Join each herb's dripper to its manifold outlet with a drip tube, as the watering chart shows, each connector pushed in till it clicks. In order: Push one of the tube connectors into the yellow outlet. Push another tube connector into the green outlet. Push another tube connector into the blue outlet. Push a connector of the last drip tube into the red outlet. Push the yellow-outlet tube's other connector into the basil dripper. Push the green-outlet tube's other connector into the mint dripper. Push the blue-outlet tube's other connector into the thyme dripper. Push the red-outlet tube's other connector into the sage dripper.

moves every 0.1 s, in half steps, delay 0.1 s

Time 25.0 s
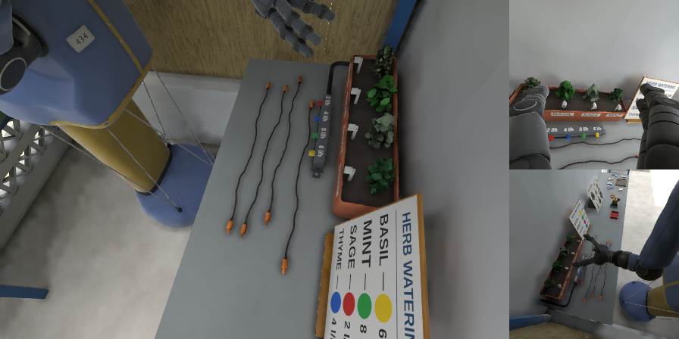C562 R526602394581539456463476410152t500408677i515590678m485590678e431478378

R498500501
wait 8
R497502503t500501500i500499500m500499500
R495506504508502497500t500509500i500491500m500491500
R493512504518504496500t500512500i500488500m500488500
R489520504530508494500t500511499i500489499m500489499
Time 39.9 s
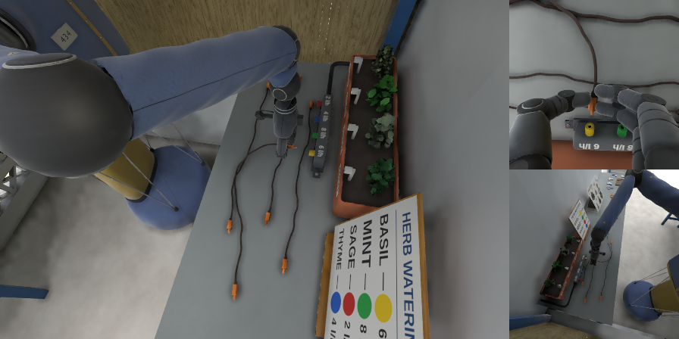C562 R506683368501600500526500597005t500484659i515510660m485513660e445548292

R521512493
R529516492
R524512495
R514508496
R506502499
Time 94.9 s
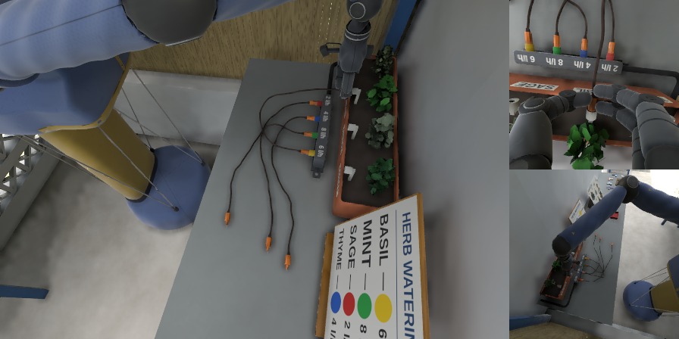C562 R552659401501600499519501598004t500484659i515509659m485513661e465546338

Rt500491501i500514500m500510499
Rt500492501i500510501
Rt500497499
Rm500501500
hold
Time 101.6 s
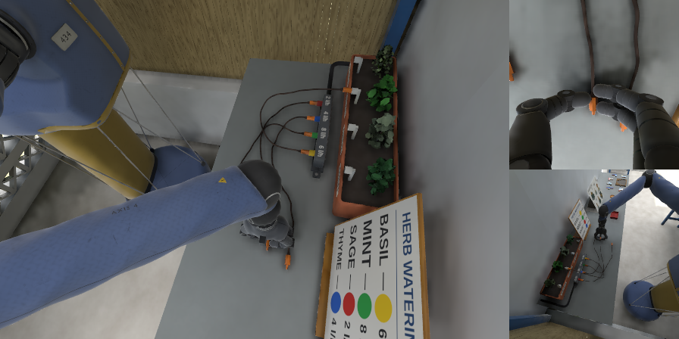C562 R489689296503600499598497481005t500483659i515508661m485514660e399567247

R488400520489484479500t500505498m500496498e449462480
R485388528484478470500i500495497e437466475
R482392532480472464500t500506497m500495498e435476476
R482398538475468463500i500494497e443478481
R483406544471466463500t500507496m500495497e458480487
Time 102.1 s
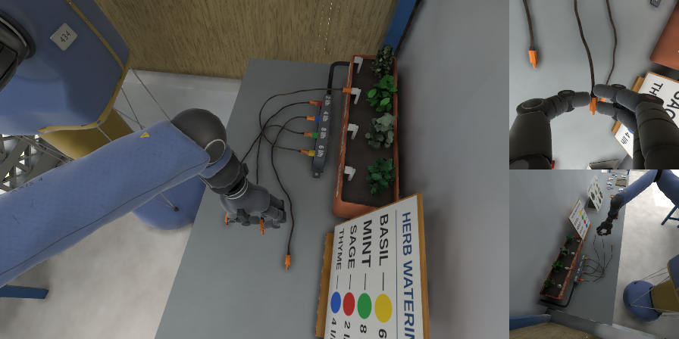C562 R486662302531594488595469505005t500483659i515508661m485514660e383558241

R484414550470464465500i500493496m500494497e473482493
R486420556466460468500t500508496e490478501
R496432565463456474500e515474510
R506446572464454484500t500509496i500492496m500493497e539468524
R523468576466450500500e558464533
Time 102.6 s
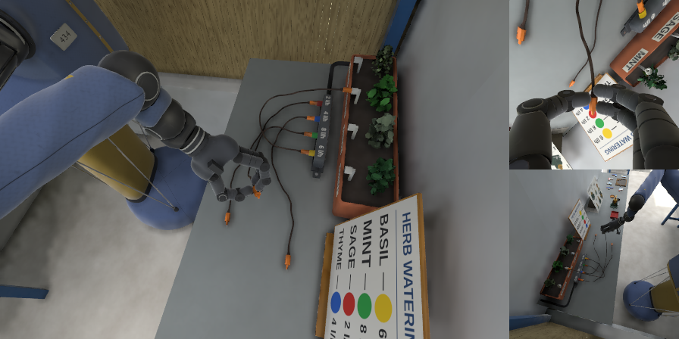C562 R486641319561576479572458556004t500484659i515508661m485514660e384551243

R541488572470450518500t500510495i500491495m500492496e569464540
R559508559480454533500e572468544
R572520548487456544500t500511494i500490494m500491496e574474548
R581524535494460549500e579482553
R586528526498462551500e588486564
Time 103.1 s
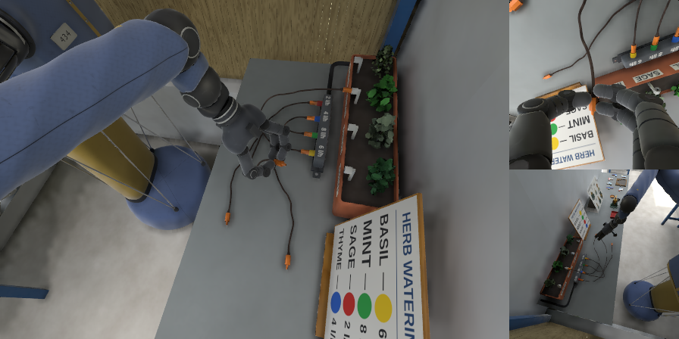C562 R502645332542590488552487584004t500484659i515508661m485513660e406542257

R591534517502466550500
R594538511506468550500
R589544506507474543500
R581546502506480534500e597518591
R558538499504488520500e566514567
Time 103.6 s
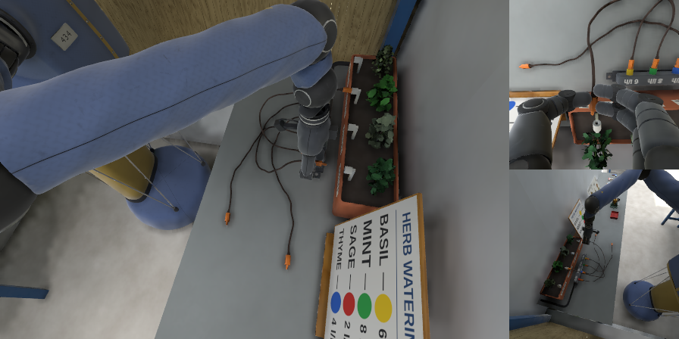C562 R525656335502600500530500595004t500484659i515508661m485513660e434544280

R534524496501494508500e537514536
R512512497
hold
hold
hold
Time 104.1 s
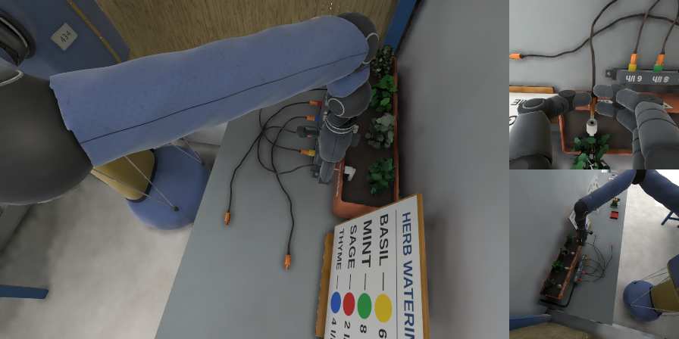C562 R530660334498600500527500596004t500484659i515508661m485513660e439546285

R500498502t500512493i500488493m500490495
R502498500500498496500t500515491i500486492m500488494
R506496497497496492500m500487493
R508496497i500485491
R508498501500498498500t500516490
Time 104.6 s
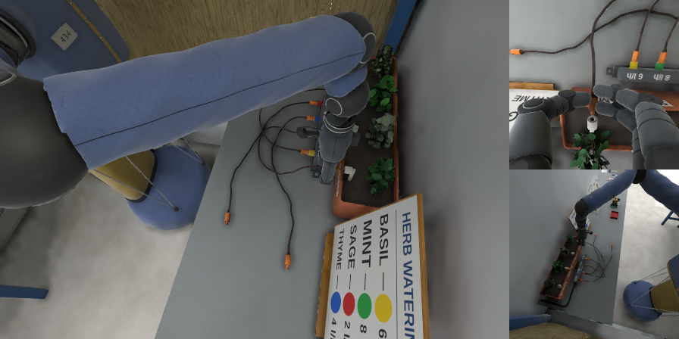C562 R532659333501600499525500597004t500484659i515508662m485513660e438545284

R508500501
R510498499
R510498499
R508500499
R508500499
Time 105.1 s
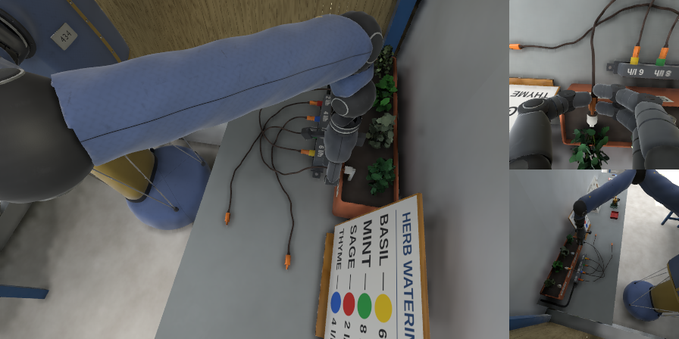C562 R534659333501600499525500597004t500484659i515508662m485513661e439546285

R512498499
R512498499
R514498498
R514498496
R512498499
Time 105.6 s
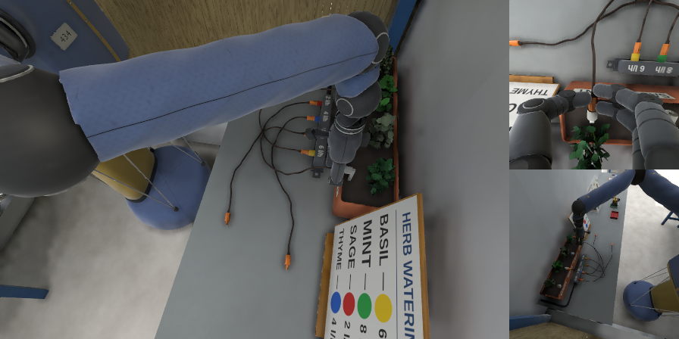C562 R536659332501600499525500597004t500484660i515508662m485513661e440546287

hold
R510498499
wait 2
R502498500
R498498500
R496498500
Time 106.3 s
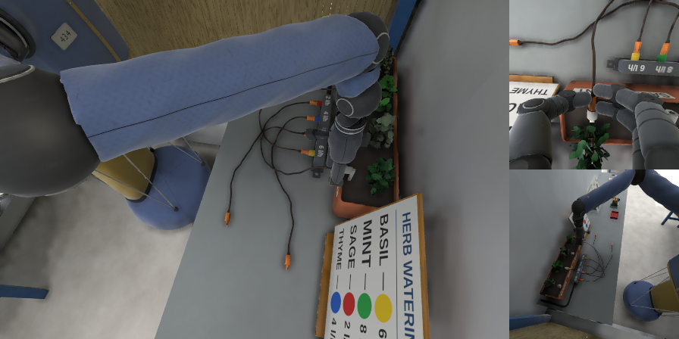C562 R536659332501600499525500597004t500484660i515508662m485513661e440546286

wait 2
Rt500514491i500488492m500489494
Rt500505496i500498496m500497497
R496498502t500495500i500511499m500506499
Rt500492499i500511498m500509499
Rt500491500i500514499m500510500
Ri500508500m500506501
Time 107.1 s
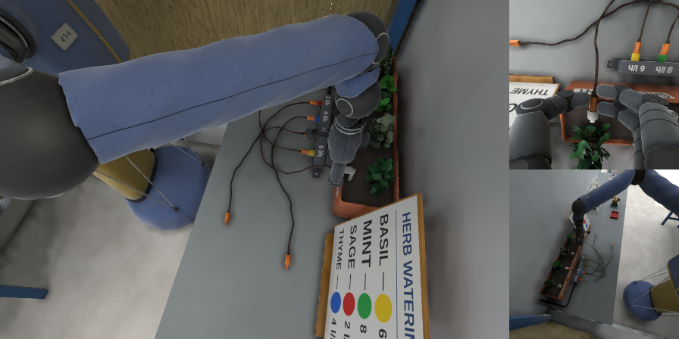C562 R536659332501600499525500597016t500479659i515517660m485519660e440546286

Rt500498500m500502500
hold
R498500502
Rt500501500
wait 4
R490484503500502498500
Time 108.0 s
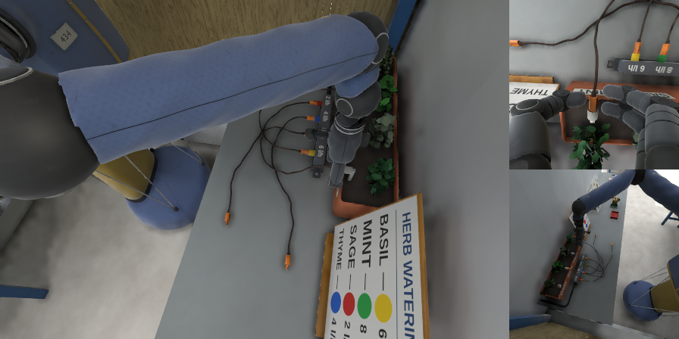C562 R536659332501600499525500597024t500476659i515523660m485523660e440546286

R478466503499504494500e478478482
R452452502496510482500
R426448501494518470500
R409456493493524461500
R406470487495528456500e394500408
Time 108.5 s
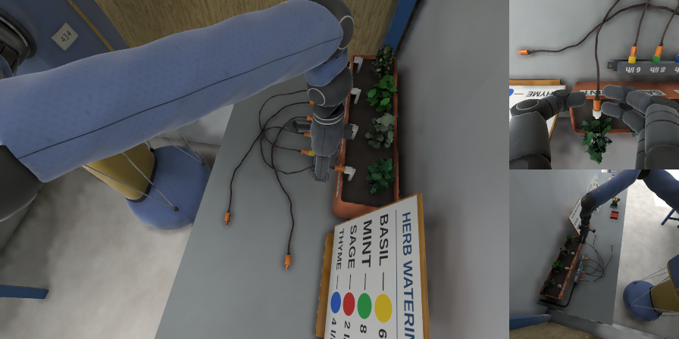C562 R522648331522597493537498593024t500476659i515523660m485523660e422541269

R406482485499532454500e397512416
R407488481503534453500e402522423
R412494474507534455500e409532432
R417498465509536459500e416538439
R425502448514540464500e417542445
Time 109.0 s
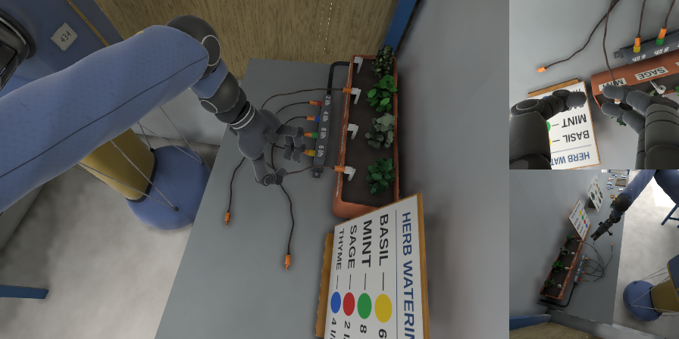C562 R501644325554582484558477578024t500476659i515523660m485523660e396547250

R440506435519542474500e420540453
R461514424525544487500
R482524420528546501500
R503534421532544514500
R518540429533540524500
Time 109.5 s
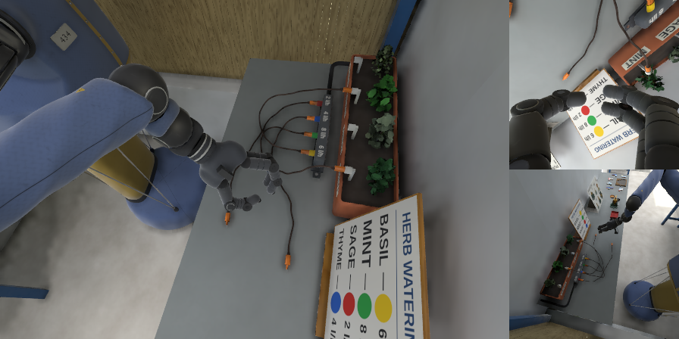C562 R490648305557579477579455542024t500476659i515523660m485523660e378557240

R527546436532536532500e515502504
R531554442531534537500e540498515
R534558450529534539500e561498525
R535562454527532539500e574502531
R533566460523526538500e583508536
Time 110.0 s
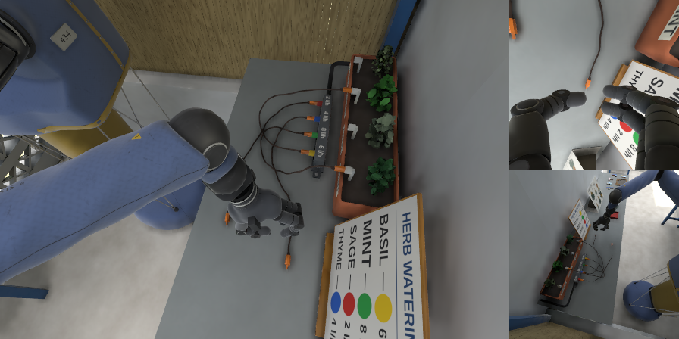C562 R498665288518598492598482497024t500476659i515523660m485523660e390557244

R530568466516522532500e583516538
R520554482509514521500e560516529
R507536493503506510500
R500516498
hold
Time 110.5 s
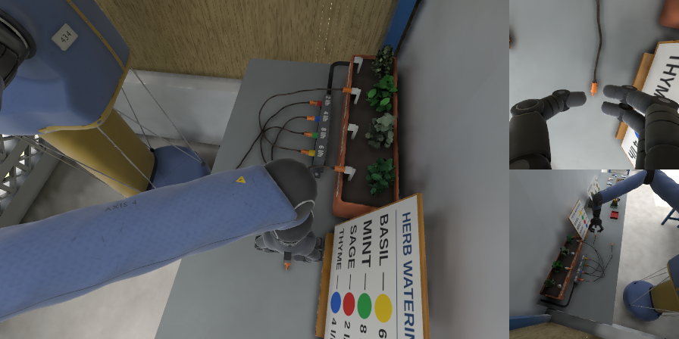C562 R502677283500600500599500485024t500476659i515523660m485523660e403561251

hold
R498500504500500500500
hold
hold
R498512500500502498500
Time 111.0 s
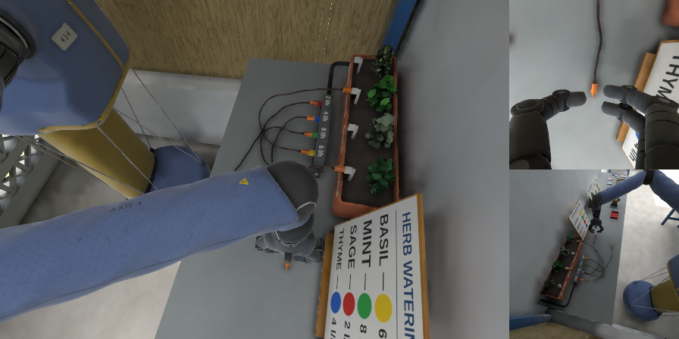C562 R503678283500600500599500485024t500476659i515523660m485523660e404561251

R498530500500504498500
R498550500500506500500
R498558502500506500500
R498554502e510522503
R498544502t500504500i500496500m500496500e508514503
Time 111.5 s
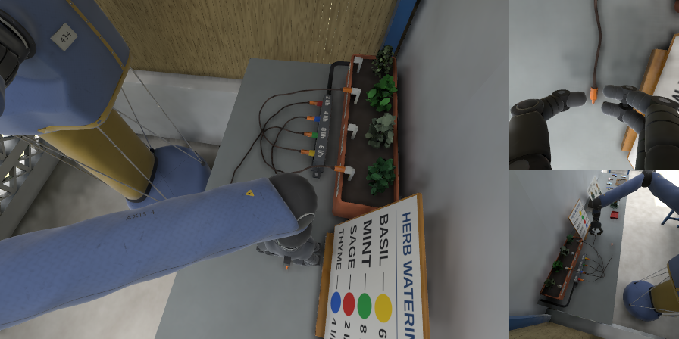C562 R502690282500600500598500481024t500476659i515523660m485523660e406566251

R500528502t500505500i500495500m500495500
R498518502i500495500
Rt500503500i500495500m500495500
R498500502t500503500i500495500m500495500
Rt500503500i500495500
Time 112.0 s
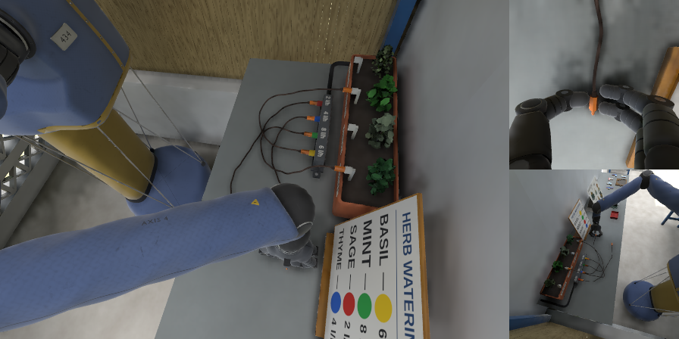C562 R503695282500600500598500481013t500481659i515517660m485517660e407568251

Rt500504500i500495500m500495500
Rt500504500i500495500m500495500
Rt500498500i500495500m500501500
Rt500500499i500498500m500499499
Rt500504497i500498498m500496498
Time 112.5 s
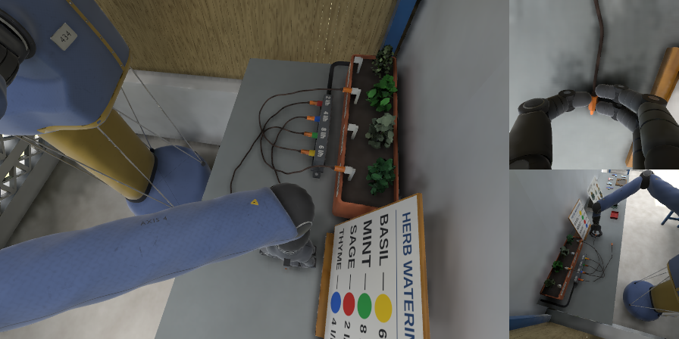C562 R503695283500600500598500481007t500483659i515510661m485514660e406568251

Rt500509495i500496496m500493497
Rt500510494i500494495m500492496
Rt500510495i500493496
Rm500491496
hold
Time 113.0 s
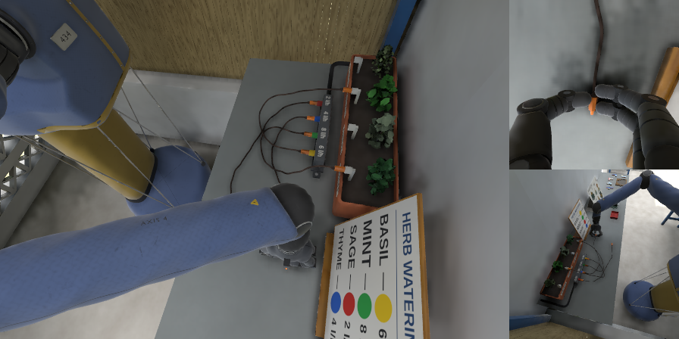C562 R503695282500600500598500481005t500484658i515511660m485514660e406568251

hold
R496482504500500498500
R495460509498498496500
R489430525497492488500
R481410545494488481500e447464476
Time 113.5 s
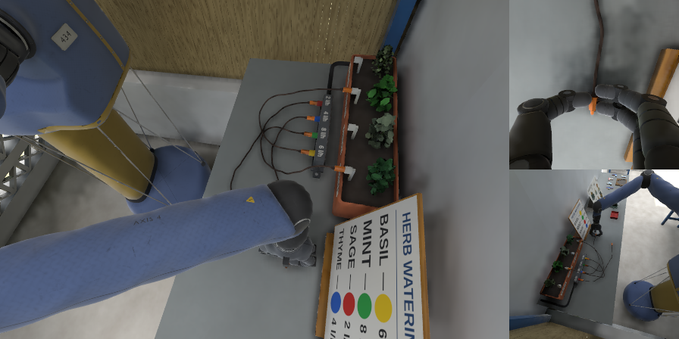C562 R502689284503600499598497482005t500484659i515511660m485514660e402565249

R475402563491482475500
R473408578489478471500
R474416586486476469500
R475424592486474469500e466480488
R477430599486472469500e484476498
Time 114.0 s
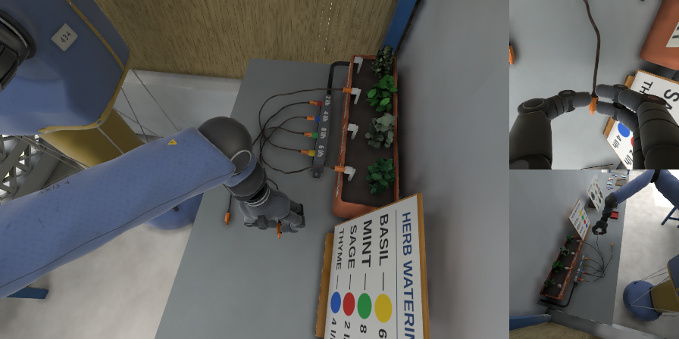C562 R497664302530595492596471503005t500485659i515511660m485514660e389558244

R480436603486472469500e501474508
R484444607485474474500
R489448612485474476500
R495458615487474479500e555468536
R500464619488472481500e566462547
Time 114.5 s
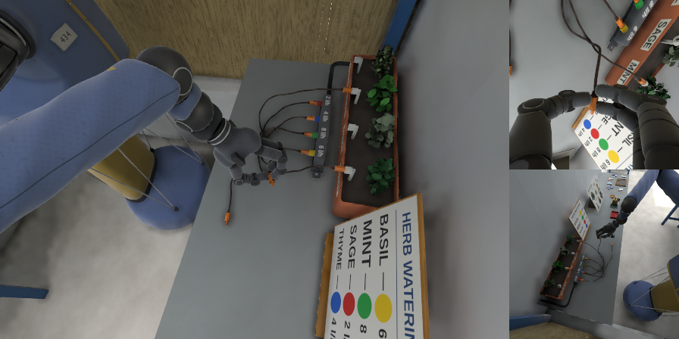C562 R494648331555583489581450531005t500485659i515511660m485514660e397549250

R506470622488472485500e580464559
R512476621491474489500e582464567
R519482623491474493500e586466576
R525486622492474497500e582472577
R531492621492474501500e580478583
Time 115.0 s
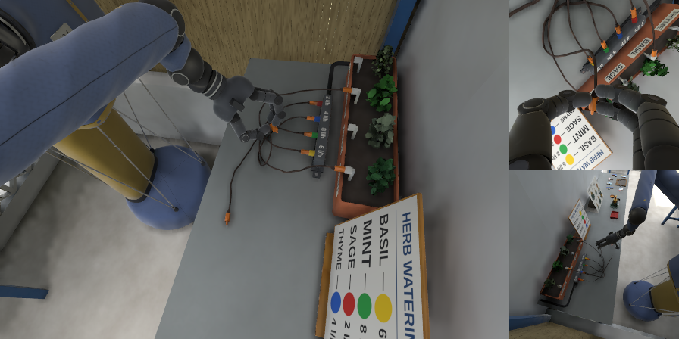C562 R498641364565576496565447555005t500485659i515511660m485514660e421538270

R536498619490474503500i500492495e576484584
R542502618491474507500e572490584
R548506615491474513500e566494583
R555508610490474517500e562498583
R561512608488472522500e561502589
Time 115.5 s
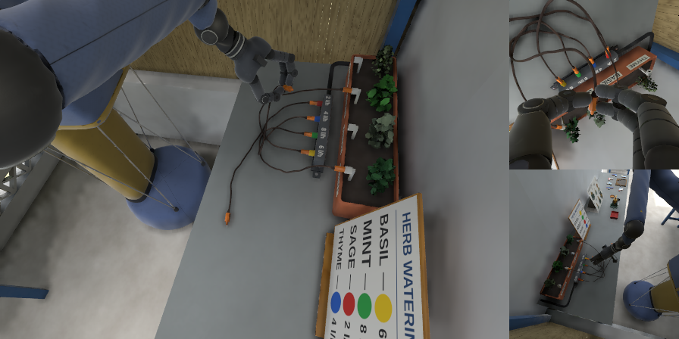C562 R511642398557582505552459575005t500485659i515511660m485514660e442534295

R568514601487472526500e560504596
R574516594487474528500e561510604
R579520589488474532500e560512614
R580524581486474534500e557516626
R579524569488476534500e552520631
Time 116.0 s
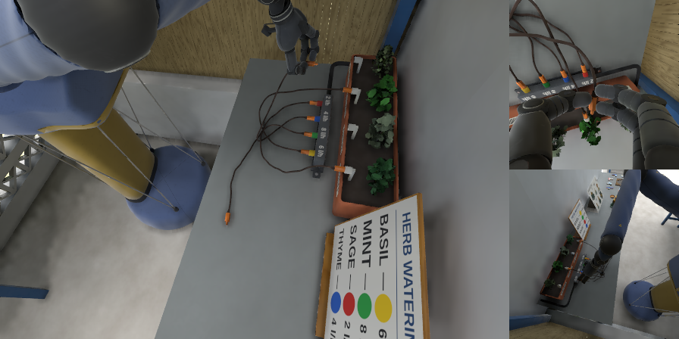C562 R530646421533594505541481589005t500485659i515510660m485514660e459536326

R576528560490478531500e544524634
R574528550491480527500e538530636
R569534538493484523500e532538633
R566534528494488521500e525544630
R550528516495492513500e516538599
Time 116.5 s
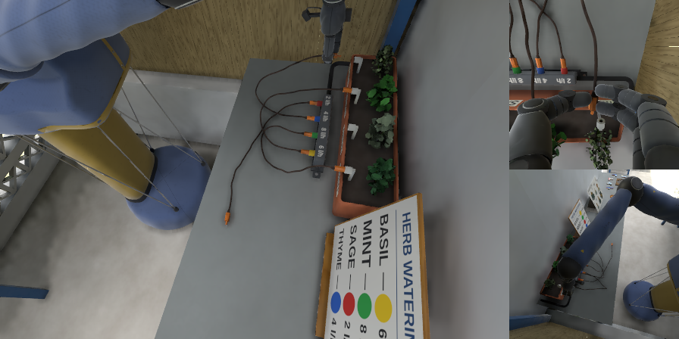C562 R549655435505600501526498597005t500485659i515510660m485514660e469545363

R531524508e509526557
R514512500
R504504500500500498500
hold
R498500500
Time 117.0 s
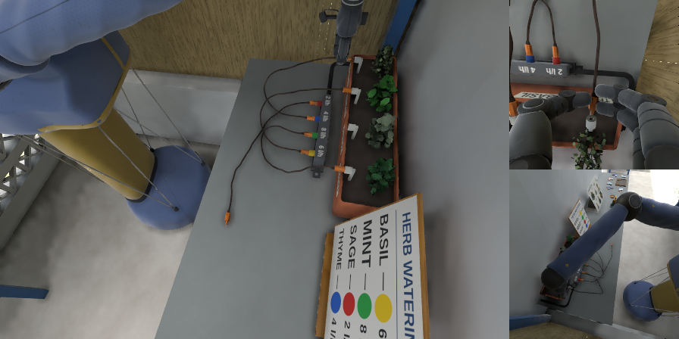C562 R556659436500600500523500597005t500485659i515510660m485514660e470548370

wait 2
R498500500
hold
R498500500
Rt500509496i500492494
hold
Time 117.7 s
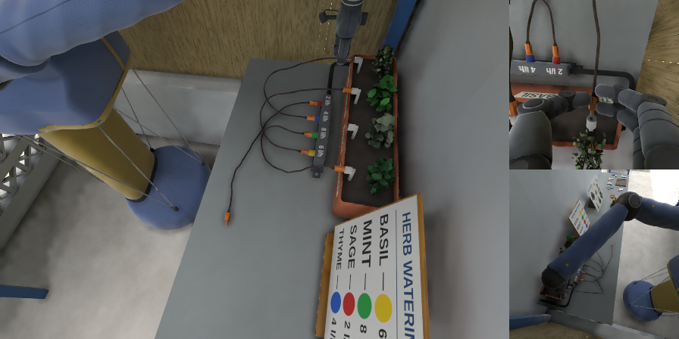C562 R555659436501600500523500597005t500485659i515510660m485514661e470548370

hold
R500500500500498500500t500512493i500489492m500488493
R502500498500494500500t500513493i500488492m500487493
R506500497500494498500t500514492i500487492m500486493
R508500499
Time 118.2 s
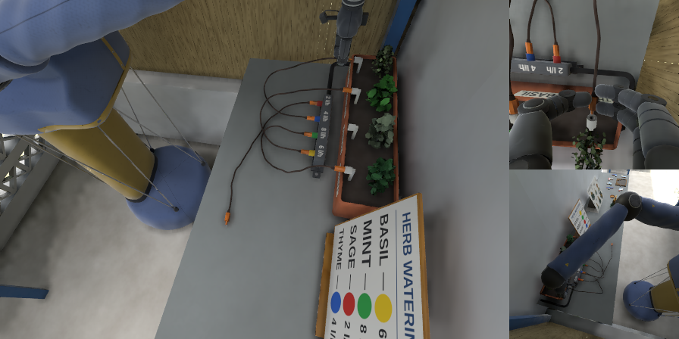C562 R556659435501600500520500598005t500485659i515510660m485514661e470548370

R508500499
R508500499
R508500499
R508500499
R510500497
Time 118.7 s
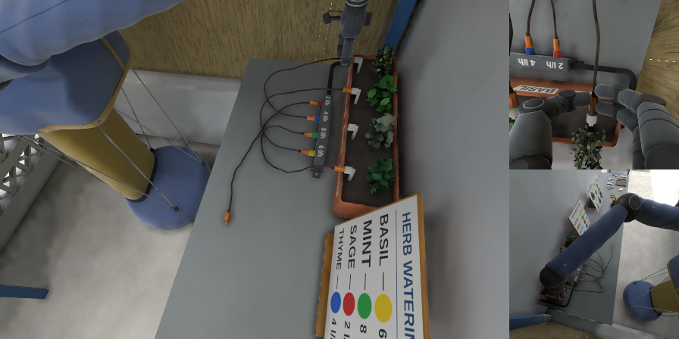C562 R559659435501600500520500598005t500485659i515510660m485514661e470549372

R512500497
R514500496
R516500496
hold
hold
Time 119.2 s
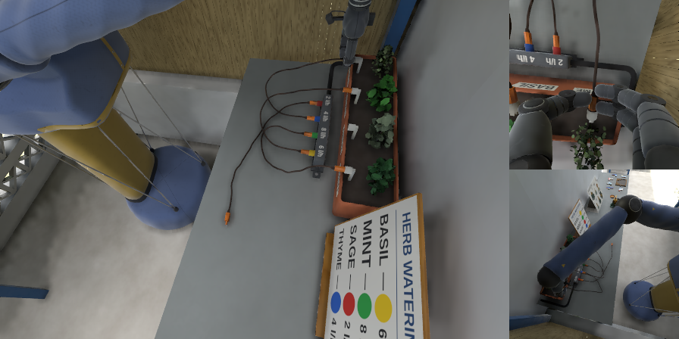C562 R561659434501600500520500598005t500485659i515510661m485514661e470550374

R508498497t500515491i500489493
hold
hold
R500498500
R494498501
R492498501
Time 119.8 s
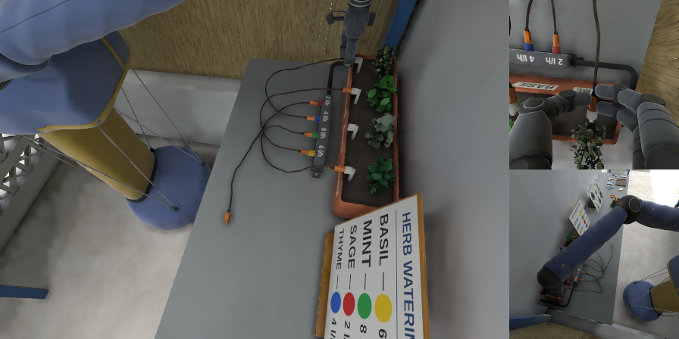C562 R561659434501600500520500598005t500485659i515510661m485514661e470550373

hold
hold
R496500502t500507495i500494496m500493496
R498500502t500499500i500499500m500499500
Rt500498500i500502500m500502500
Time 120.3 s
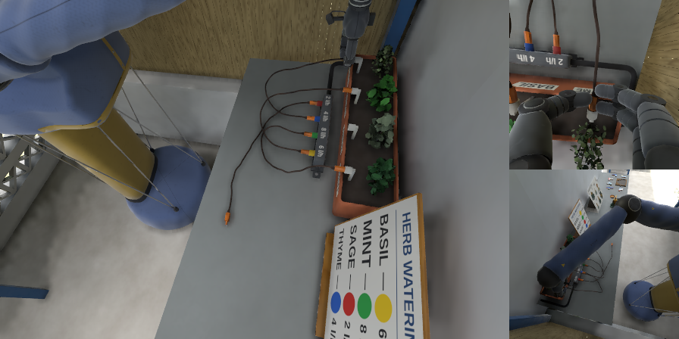C562 R561659434501600500520500598005t500484659i515510661m485514661e470549373

R498500500t500497500i500503500m500503500
Rt500496500i500505500m500504500
Rt500493500i500510500m500508500
Ri500510499m500507499
hold
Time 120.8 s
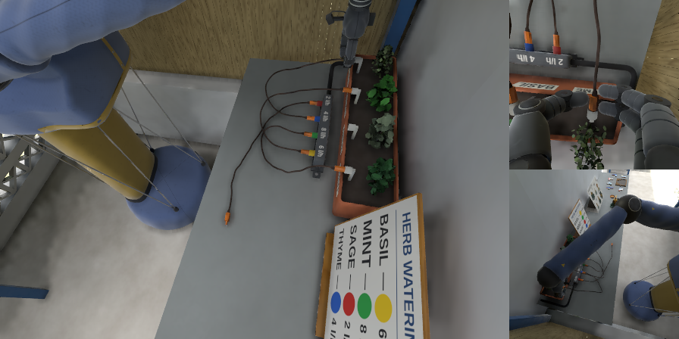C562 R561659434501600500520500598022t500477659i515521660m485522661e470550373

Rm500502499
Ri500501500
R496496500
R488484501
R480470498502502496500
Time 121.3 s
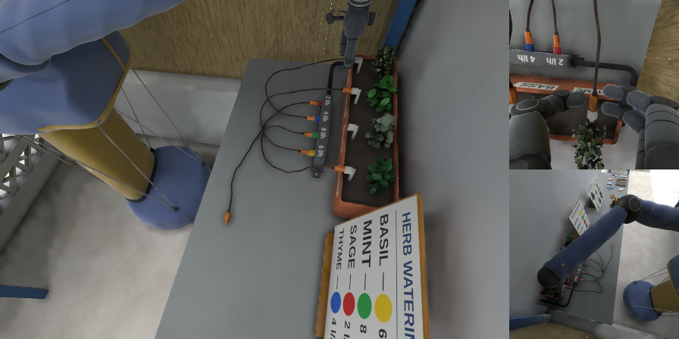C562 R560658434501600500520500598024t500476659i515523660m485523660e470548372

R462462488503508488500t500500499
R445462478506514481500e480456382
R436462473507516477500
R429470466511518475500
R425478461513520472500
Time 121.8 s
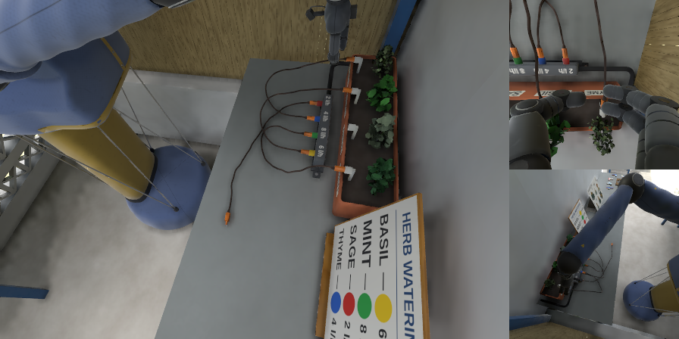C562 R546648428520598503531490595024t500476658i515523660m485523660e464538342

R418484453515524470500m500499500
R409488444516528468500e452496367
R406492435518528468500e447498375
R407496428519528470500e446504384
R410498422519530474500e445510394
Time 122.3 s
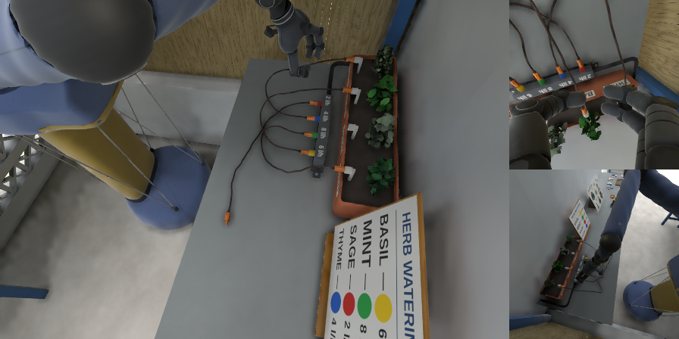C562 R523644412550586508547465581024t500476658i515523660m485522660e450537306

R415498415518530478500e444510402
R419500409516530482500e443510408
R422500402514530486500e442508416
R428504400513528492500e438508421
R434506399512528499500e434512419
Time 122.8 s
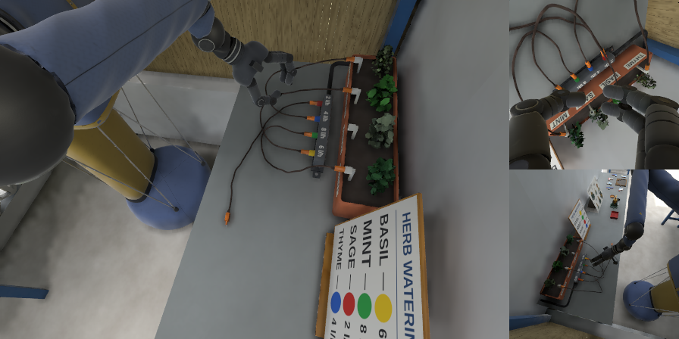C562 R502644386566575505559444558024t500476658i515523660m485522660e433539281

R437510395512530503500e428514420
R439514392513530509500e420514423
R441516394512530513500e416516423
R441520394512532519500e412522424
R446526398513532523500e413526432
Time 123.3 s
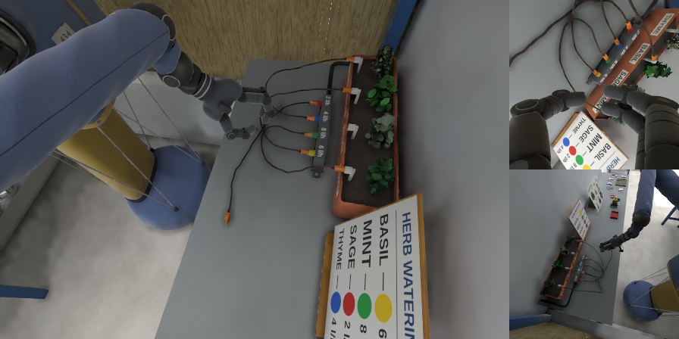C562 R483648354559581497578444528024t500476658i515523660m485522660e410544259

R446532402513532529500e414528438
R446540404514532533500e417532443
R447544408514532537500e426532454
R449550413513532541500e444528466
R450556421511532543500
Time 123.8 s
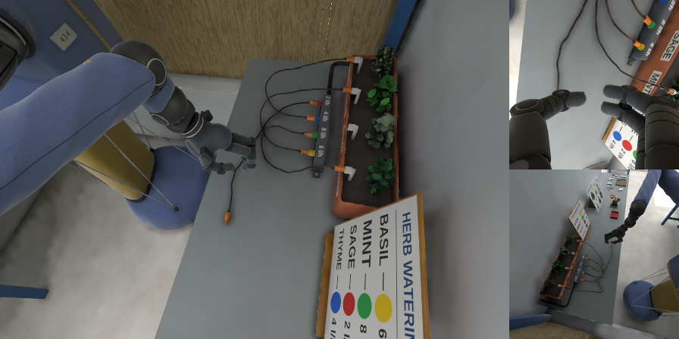C562 R468660329529596496596471496024t500476658i515523660m485522660e388553245

R453562429511532545500
R461568440509528541500
R468566453506522534500
R481550474502512520500
R491532489501506510500e508504503
